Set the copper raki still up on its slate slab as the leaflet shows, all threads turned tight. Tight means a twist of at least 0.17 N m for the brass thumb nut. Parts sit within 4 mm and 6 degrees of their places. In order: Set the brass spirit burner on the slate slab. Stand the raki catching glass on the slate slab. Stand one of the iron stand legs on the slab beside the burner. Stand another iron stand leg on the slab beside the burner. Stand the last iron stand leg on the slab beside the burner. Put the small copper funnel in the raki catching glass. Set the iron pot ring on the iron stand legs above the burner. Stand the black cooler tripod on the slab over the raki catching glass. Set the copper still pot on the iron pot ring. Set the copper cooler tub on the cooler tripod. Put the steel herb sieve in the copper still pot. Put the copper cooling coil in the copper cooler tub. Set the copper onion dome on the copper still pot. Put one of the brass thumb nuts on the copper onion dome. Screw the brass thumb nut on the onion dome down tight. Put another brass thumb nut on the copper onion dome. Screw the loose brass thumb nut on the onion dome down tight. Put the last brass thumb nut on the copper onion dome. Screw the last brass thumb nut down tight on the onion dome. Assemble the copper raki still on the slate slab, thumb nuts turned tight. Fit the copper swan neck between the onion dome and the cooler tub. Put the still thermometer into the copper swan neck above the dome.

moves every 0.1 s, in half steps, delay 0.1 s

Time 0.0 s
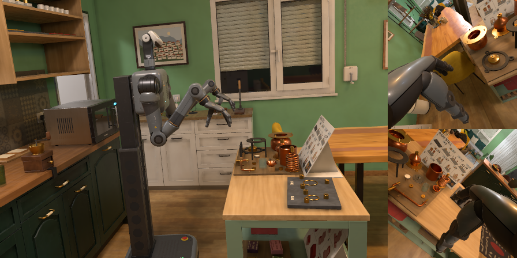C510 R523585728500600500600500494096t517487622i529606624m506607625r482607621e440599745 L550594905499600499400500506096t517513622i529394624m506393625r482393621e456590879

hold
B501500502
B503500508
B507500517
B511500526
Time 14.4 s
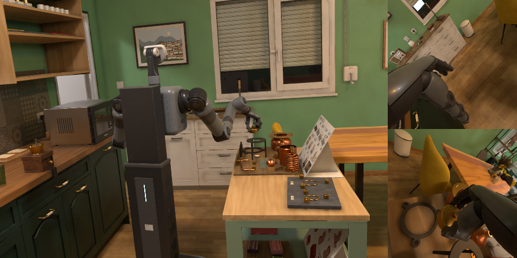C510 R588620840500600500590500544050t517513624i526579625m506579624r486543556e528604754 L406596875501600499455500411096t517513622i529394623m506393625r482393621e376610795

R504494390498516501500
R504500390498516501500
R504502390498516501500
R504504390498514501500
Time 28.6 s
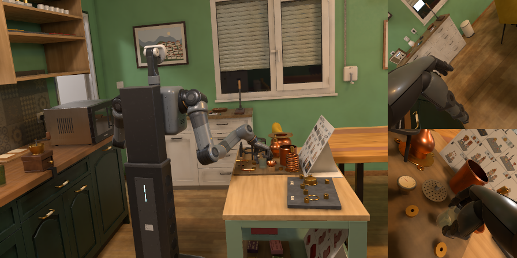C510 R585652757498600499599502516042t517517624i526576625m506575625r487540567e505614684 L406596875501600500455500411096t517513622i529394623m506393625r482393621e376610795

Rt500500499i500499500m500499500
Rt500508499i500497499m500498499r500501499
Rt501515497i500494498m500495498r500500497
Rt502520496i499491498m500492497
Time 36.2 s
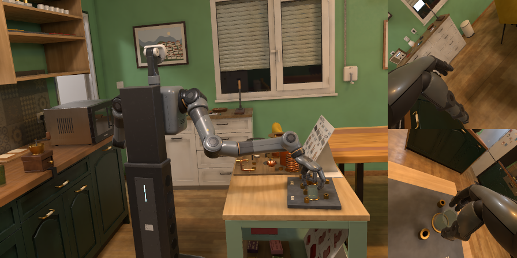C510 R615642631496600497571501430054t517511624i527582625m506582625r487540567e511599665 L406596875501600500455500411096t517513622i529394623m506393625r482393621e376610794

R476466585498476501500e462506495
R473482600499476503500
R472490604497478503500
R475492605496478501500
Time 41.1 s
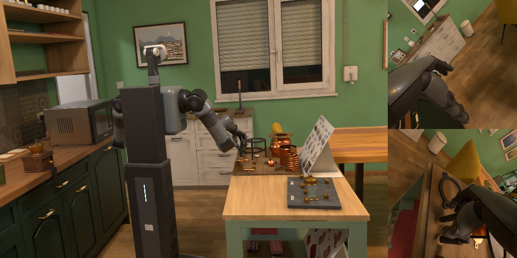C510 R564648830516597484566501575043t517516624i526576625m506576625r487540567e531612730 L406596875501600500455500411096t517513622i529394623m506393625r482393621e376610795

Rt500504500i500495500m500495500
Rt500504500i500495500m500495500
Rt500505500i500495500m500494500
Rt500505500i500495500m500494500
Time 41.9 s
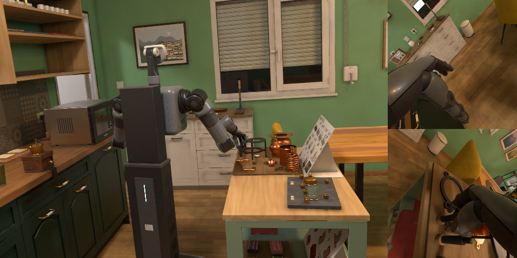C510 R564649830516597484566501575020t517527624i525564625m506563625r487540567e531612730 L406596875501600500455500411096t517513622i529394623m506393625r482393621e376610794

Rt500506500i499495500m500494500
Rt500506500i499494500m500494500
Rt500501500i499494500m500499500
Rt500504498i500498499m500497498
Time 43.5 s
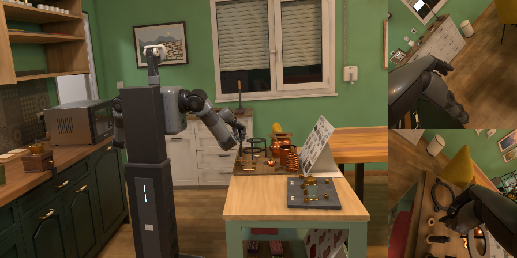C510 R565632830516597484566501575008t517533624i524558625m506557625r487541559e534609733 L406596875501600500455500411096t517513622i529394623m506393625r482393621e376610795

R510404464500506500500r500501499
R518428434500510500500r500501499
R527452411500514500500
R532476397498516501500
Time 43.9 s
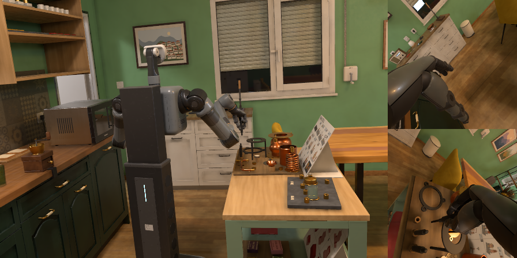C510 R566613825516597484568501574008t517533624i524558625m506556625r487542557e537607734 L406596875501600500455500411096t517513622i529394623m506393625r482393621e376610795

R533490392498518501500
R533502392498518501500
R532508395500516500500e488508415
R532514395500516500500
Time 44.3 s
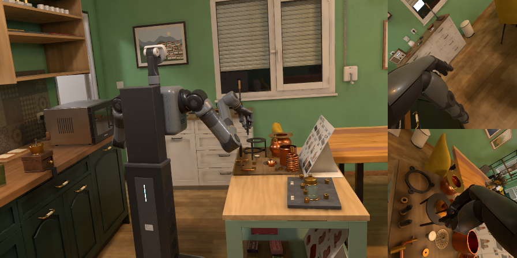C510 R573608800513598482577501564008t517533624i524558625m506556625r486542557e536610719 L406596875501600500455500411096t517513622i529394623m506393625r482393621e376610795

R532516395498518501500
R534516394497518499500
R534516396497516499500
R535516398500516500500
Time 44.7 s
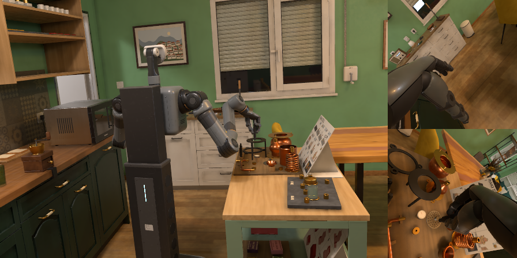C510 R580612777511598481584501554008t517533624i524558625m506556625r486542557e531611701 L406596875501600500455500411096t517513622i529394623m506393625r482393621e376610795

R538516399500516500500
R542516399497516499500
R545516401497518499500e466488447
R550518403500518500500e468488454
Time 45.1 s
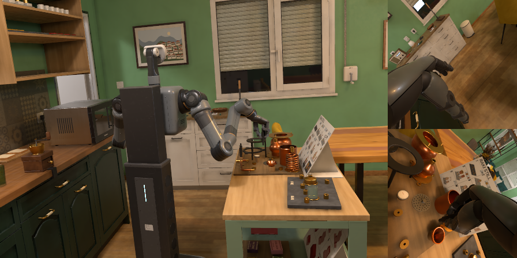C510 R588615755508598480590501544008t517533624i524558625m506556625r486542557e521610687 L406596875501600500455500411096t517513622i529394623m506393625r482393621e376610795

R552516404500516500500
R555516405500516500500
R556516407499516498500
R561516410499518498500
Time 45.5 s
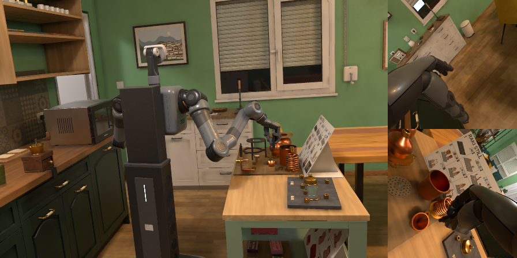C510 R599619734505598479595502532008t517533624i524558625m506556625r486542557e515608679 L406596875501600500455500411096t517513622i529394623m506393625r482393621e376610794

R563516411497518499500
R566516414500516500500
R567516416500516500500e519486487
R567514416499516498500
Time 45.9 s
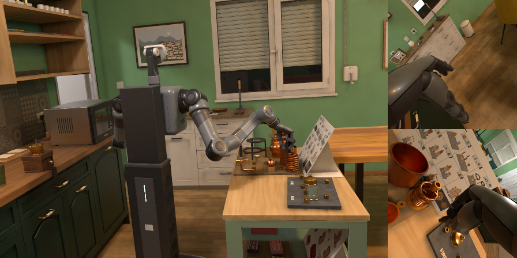C510 R613623715503598478598502520008t517533624i524558625m506556625r486542557e516606677 L406596875501600500455500411096t517513622i529394623m506393625r482393621e376610794

R569514415499516498500
R569516415499516498500
R568516418499516498500
R568514418499516498500
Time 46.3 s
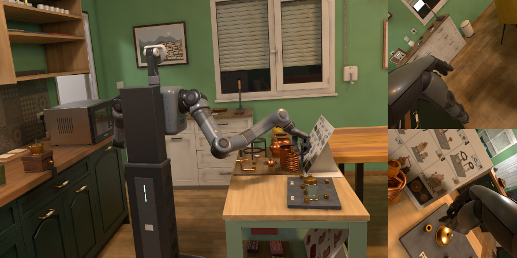C510 R625626698500598478600502509008t517533624i524558625m506556625r486542557e522603675 L406596875501600500455500411096t517513622i529394623m506393625r482393621e376610795

R570516417499516498500
R568518418500516500500t500511497m500494498
R562524424500514500500
R540534453499510498500
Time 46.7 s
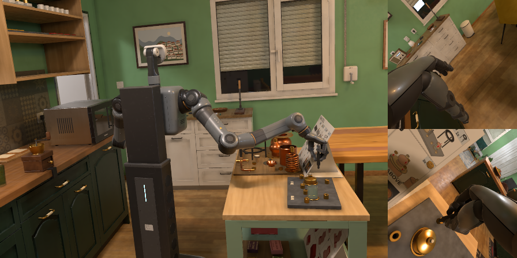C510 R640630680498598478600502497008t517533624i524558625m506556625r486542557e531598676 L406596875501600500455500411096t517513622i529394623m506393625r482393621e376610795

R517542481
R504528499
hold
hold
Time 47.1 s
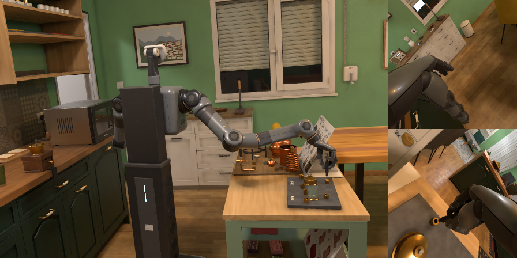C510 R647638671496598479600502491008t517533624i524557625m506557625r486542557e535597679 L406596875501600500455500411096t517513622i529394623m506393625r482393621e376610795

hold
R500500500
hold
hold
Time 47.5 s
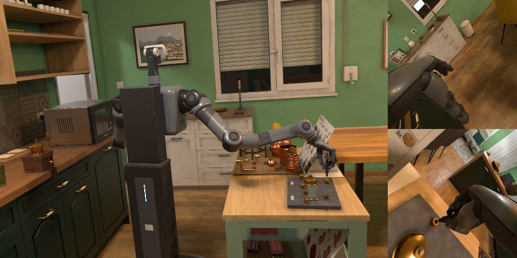C510 R647638671497598478600501491008t517533624i524557625m506557625r486542557e535597679 L406596875501600500455500411096t517513622i529394623m506393625r482393621e376610795

hold
R498500501
R498502501503500501500
R497506499
R500508500
R500510500
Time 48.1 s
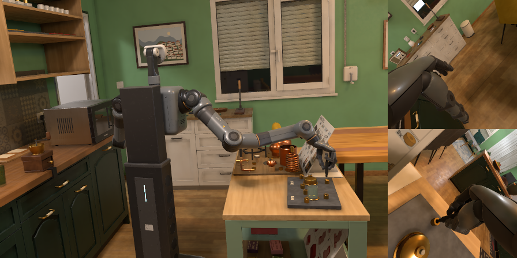C510 R647639671496598480600502491008t517533624i524557625m506557625r486542557e535597679 L406596875501600500455500411096t517513622i529394623m506393625r482393621e376610795

R500510500
R498510501
R498508501
R500508500
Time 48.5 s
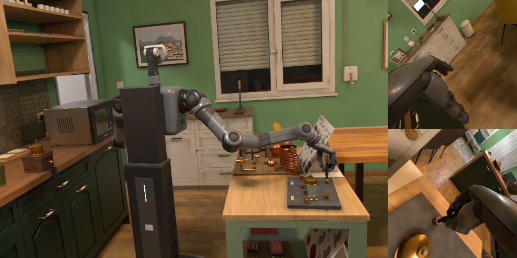C510 R647641671496598480600502491008t517533624i524557625m506557625r486542557e535598679 L406596875501600500455500411096t517513622i529394623m506393625r482393621e376610795

R500510500
R500510500
R498512501
R500510500
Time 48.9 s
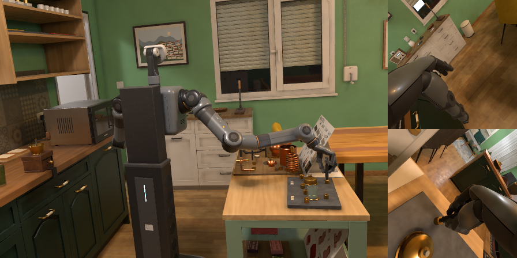C510 R647643671496598479600502491008t516533624i524557625m506557625r486542557e535598680 L406596875501600500455500411096t517513622i529394623m506393625r482393621e376610795

R500510500
R498508501
R498510501
R500508500
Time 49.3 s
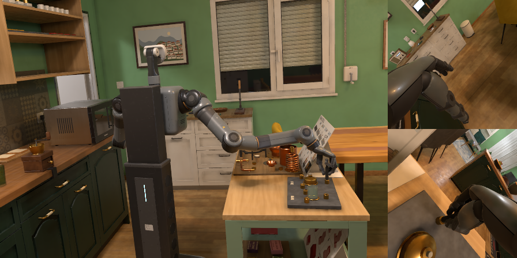C510 R647645671496598480600502491008t516533624i524557625m506557625r486542557e535599680 L406596875501600500455500411096t517513622i529394623m506393625r482393621e376610795

hold
hold
hold
Rt501506499i500497499m500497499
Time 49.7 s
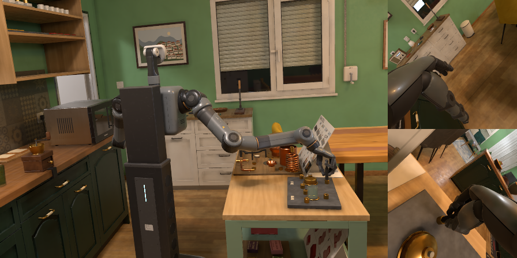C510 R647646671497598479600502491008t516533624i524557625m506556625r486542557e535599681 L406596875501600500455500411096t517513622i529394623m506393625r482393621e376610795

Rt501500500i500501500m500499500
Rt500499500m500501500
Rt500499500i500502500m500502500
Rt500498500i500502500m500503500
Rt500497500i500503500m500503500
Rt500492499i501509500m500511499r500499504
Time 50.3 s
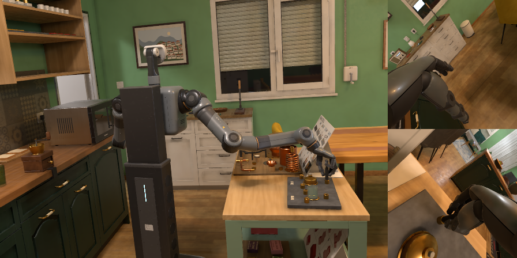C510 R647647671496598480600502491013t517530624i525560625m506559626r486542557e535599681 L406596875501600500455500411096t517513622i529394623m506393625r482393621e376610795

Ri501509500r500499505
Rt500496500r500499505
Rr500499505
Rr500499505
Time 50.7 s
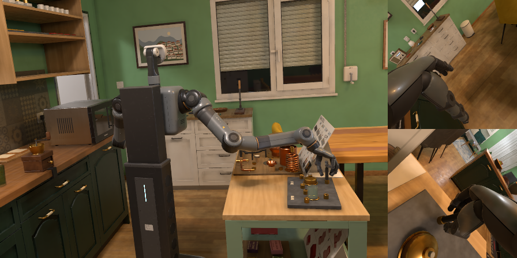C510 R647647671496598480600502491029t516524623i525568625m506569625r487541561e535599681 L406596875501600500455500411096t517513622i529394623m506393625r482393621e376610795

hold
hold
Rr500500501
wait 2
R500484500
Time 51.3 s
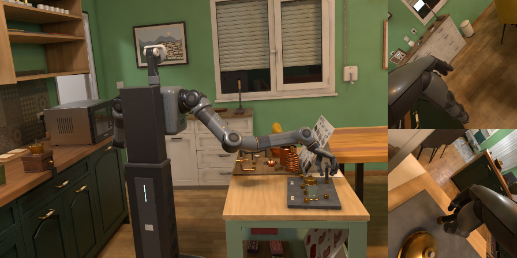C510 R647647671496598480600502491029t516524624i526569625m506570625r487540566e535599681 L406596875501600500455500411096t517513622i529394623m506393625r482393621e376610795

R500460500
R500436500
R498420501502496499500
R496416506500486500500
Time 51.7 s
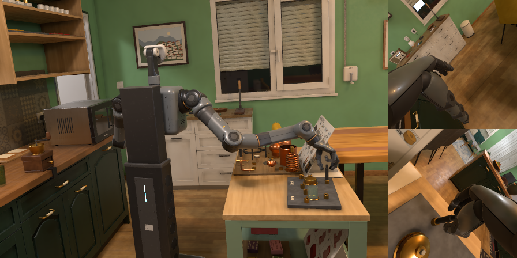C510 R647637671497598480600501491029t516524624i526569625m506570625r487540567e535597679 L406596875501600500455500411096t517513622i529394623m506393625r482393621e376610795

R491422512500474500500e497476469
R482440526500466500500e486482469
R470464545500464500500
R460484559500462500500
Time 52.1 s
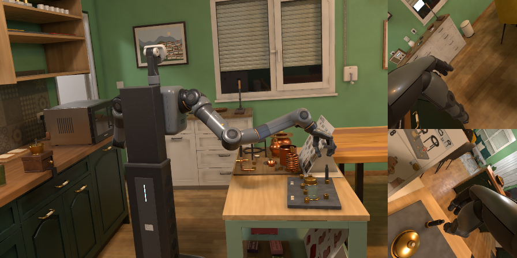C510 R645623674501598480600501508029t516524624i526569625m506570625r487540567e534593673 L406596875501600500455500411096t517513622i529394623m506393625r482393621e376610794

R455494568501462502500
R452498573501462502500
R451502575500462500500
R449504576500464500500
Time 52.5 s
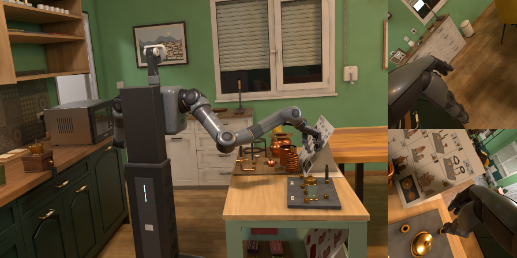C510 R635620690507598481592501539029t516524624i526569625m506570625r487540567e527595670 L406596875501600500455500411096t517513622i529394623m506393625r482393621e376610794

R447506577501464502500
R448506579501462502500
R449506576501462502500
R450506578503462501500
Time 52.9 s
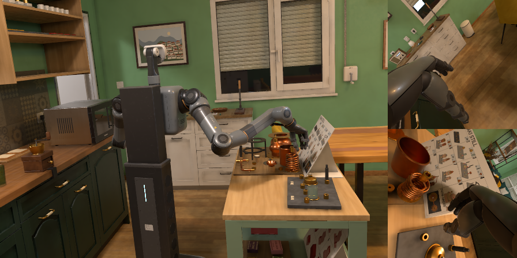C510 R624621707512598483578501563029t516524624i526569625m506570625r487540567e521597668 L406596875501600500455500411096t517513622i529394623m506393625r482393621e376610794

R450506578502464499500
R449504576500464500500
R449504576501462502500
R450504578501462502500
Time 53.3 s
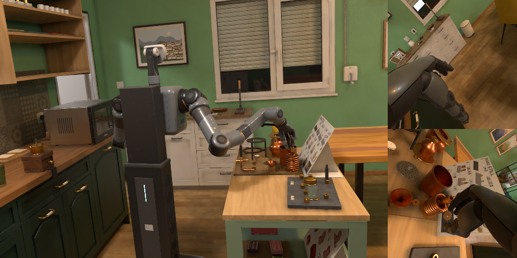C510 R613622724516598487558501581029t516524624i526569625m506570625r487540567e518598668 L406596875501600500455500411096t517513622i529394623m506393625r482393621e376610794

R449504576500462500500
R449504576500462500500
R449504576500464500500
R450504578503464501500
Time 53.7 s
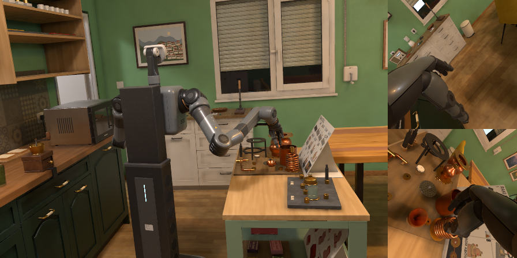C510 R602623741519598492533501594029t516524624i526569625m506570625r487540567e520598668 L406596875501600500455500411096t517513622i529394623m506393625r482393621e376610794

R452504577503462501500
R452504577500462500500
R449504576500464500500
R449504576500464500500
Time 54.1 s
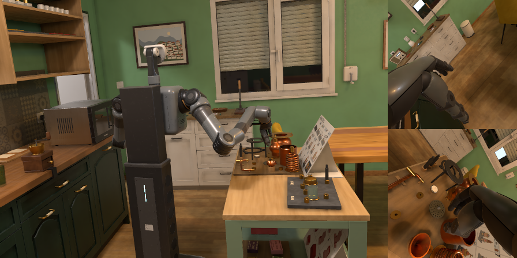C510 R592624758521598498506501600029t516524624i526569625m506570625r487540567e524598671 L406596875501600500455500411096t517513622i529394623m506393625r482393621e376610794

R449504576503462501500
R451504575503462501500
R451504575500462500500
R451504575500462500500
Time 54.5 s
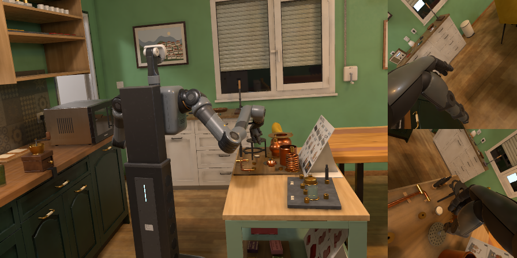C510 R581625774520598504478500598029t516524624i526569625m506570625r487540567e532598676 L406596875501600500455500411096t517513622i529394623m506393625r482393621e376610794

R452504577502464499500e538506550
R450504578502464499500e535506555
R449502576500462500500e537502559
R452504573501462502500
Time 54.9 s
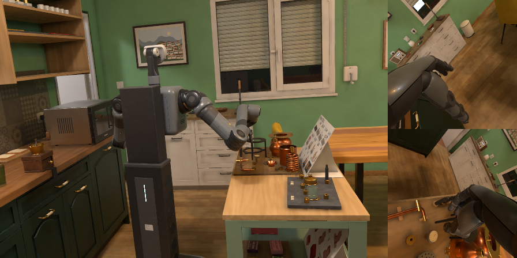C510 R570626791519598510452501588029t516524624i526569625m506570625r487540567e540598686 L406596875501600500455500411096t517513622i529394623m506393625r482393621e376610795

R454510572501464502500
R462524559502466499500
R475546537502468499500
R487560517501476502500
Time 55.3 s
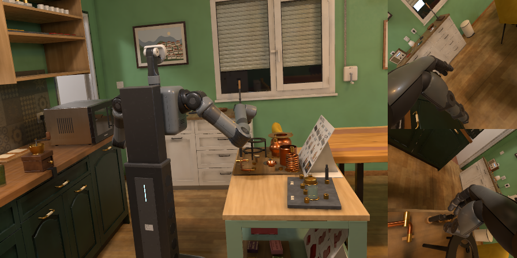C510 R561630805516598514430500572029t516524624i526569625m506570625r487540567e547598699 L406596875501600500455500411096t517513622i529394623m506393625r482393621e376610794

R496560506
R500544500
hold
R499502498
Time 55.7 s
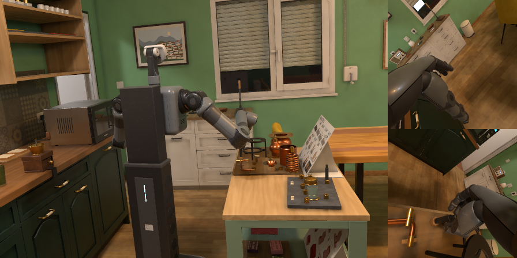C510 R560641807513598516425500566029t516524624i526569625m506570625r487540567e546600702 L406596875501600500455500411096t517513622i529394623m506393625r482393621e376610795

hold
hold
hold
R500514500502500499500t500506500i500495500m500495500
R500530500
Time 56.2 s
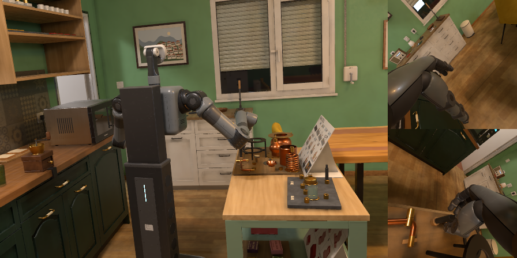C510 R560641806514598516425500566029t516524624i526569625m506570625r487540567e546600702 L406596875501600500455500411096t517513622i529394623m506393625r482393621e376610795

R500536500t500506500i500495500m500495500
R502530499499500498500t500505500i500495500m500495500
R502518499t500505500i500495500m500495500
R500506500t500505500i500495500m500495500
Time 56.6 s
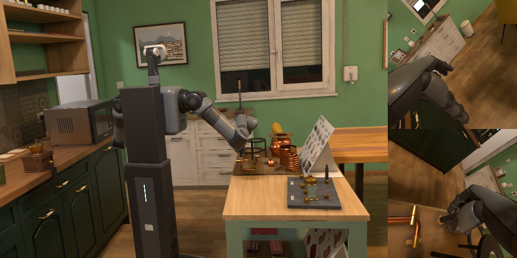C510 R560647806514598516425500566017t517530624i525563625m506564625r487540567e544601702 L406596875501600500455500411096t517513622i529394623m506393625r482393621e376610795

Rt500505500i499495500m500495500
Rt500500499i500499500m500495500
Rt501503499i500498499m500499499
Rt501508498i500497499m500498499r500500499
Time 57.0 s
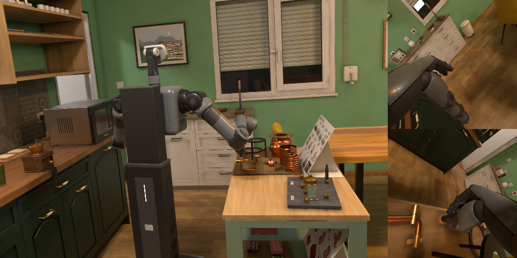C510 R560648807515598516425500566010t516533624i525560625m506559625r487540567e544601702 L406596875501600500455500411096t517513622i529394623m506393625r482393621e376610795

Rt501512497i500495498m500498498r500500497
Rt501513496i500494498m500496498
Rm500495498r500500497
Ri499493498r500500497
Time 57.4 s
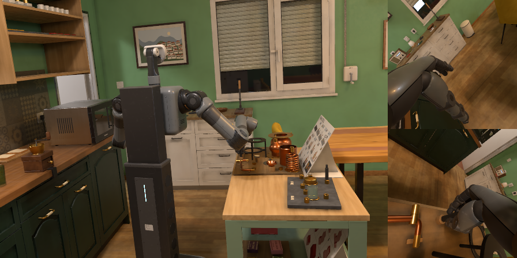C510 R560648807515598516425500566008t516535624i525560625m506559625r487540565e544601702 L406596875501600500455500411096t517513622i529394623m506393625r482393621e376610795

Rm500495498r500500497
Rr500500497
hold
Rr500501497
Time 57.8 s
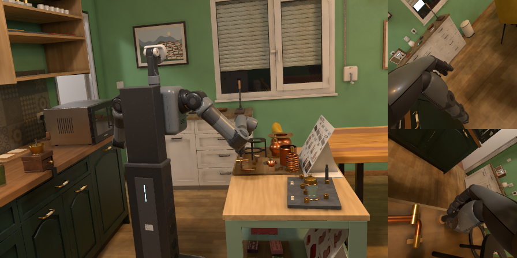C510 R560648807515598516425500566008t516535623i525560625m506559625r487540561e544601702 L406596875501600500455500411096t517513622i529394623m506393625r482393621e376610795

hold
R500496500
R500480500t501510497r500501498
R500460500
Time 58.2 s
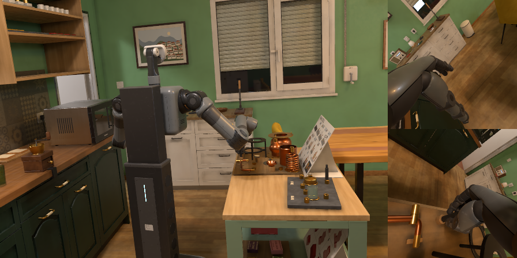C510 R560648807515598516425500566008t516535623i525560625m506559625r487541558e544601702 L406596875501600500455500411096t517513622i529394623m506393625r482393621e376610795

R501444497500510500500
R503436490500520500500
R512448464500530500500e485500459
R523466436500536500500
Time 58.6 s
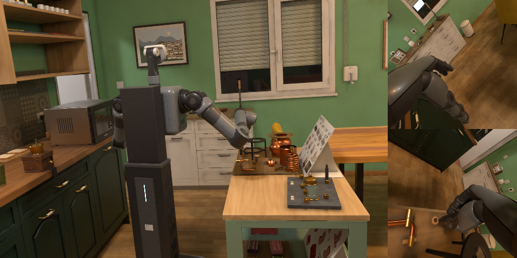C510 R561638806516598515430500571008t516535623i525560625m506559625r487542556e546599700 L406596875501600500455500411096t517513622i529394623m506393625r482393621e376610795

R530482414500538500500
R536490406500538500500
R537494403500538500500
R537496403500538500500
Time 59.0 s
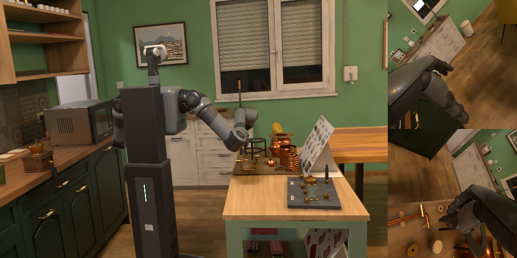C510 R567632789519598510452500588008t516535623i525560625m506559625r487542556e538599684 L406596875501600500455500411096t517513622i529394623m506393625r482393621e376610795

R536496402500538500500
R536496402500540500500
R536496402498540501500
R537496403498538501500
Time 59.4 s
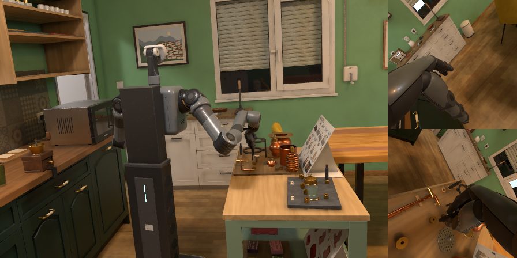C510 R575631768521598505480499598008t516535623i525560625m506559625r487542556e524597669 L406596875501600500455500411096t517513622i529394623m506393625r482393621e376610795

R539496403499538498500
R539498403499538498500
R536498402498538501500
R536496402498538501500
